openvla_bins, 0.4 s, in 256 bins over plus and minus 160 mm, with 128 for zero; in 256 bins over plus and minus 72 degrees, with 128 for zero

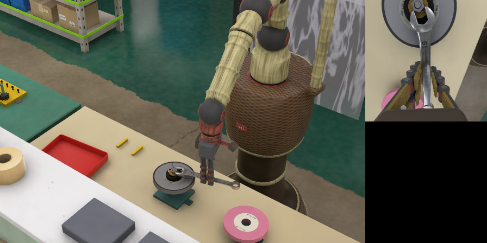R 89 190 1863, 0 79 62, 36 -57 73, 18. Camera 1431, 0 -79 -62

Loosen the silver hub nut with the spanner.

120 128 129 128 128 128 1
